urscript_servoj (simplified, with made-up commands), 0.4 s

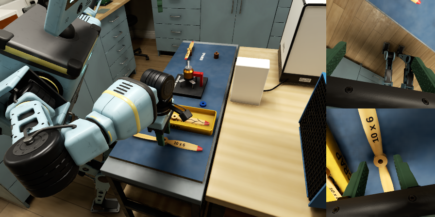R joints 148 59 -109 115 -78 87 75, 468 -294 43, 0 0 -100, -36 -93 0, 44. L joints 4 139 51 89 132 -99 35, 482 298 273, 0 0 -100, 0 -100 0, 110. Torso joints 315. Base. Camera 502 -753 577, -4 74 -67, 100 -2 -9
right: servoj([2.5812, 1.0283, -1.9089, 2.0060, -1.3583, 1.5168, 1.3028])
right: rq_move(154)
left: servoj([0.0772, 2.4250, 0.8849, 1.5496, 2.3003, -1.7279, 0.6150])
left: rq_move(0)
set_torso([0.315])
set_base([0.000, 0.000, 0.0000])

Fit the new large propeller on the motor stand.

right: servoj([2.5486, 1.0326, -1.9187, 2.0157, -1.3907, 1.4867, 1.3089])
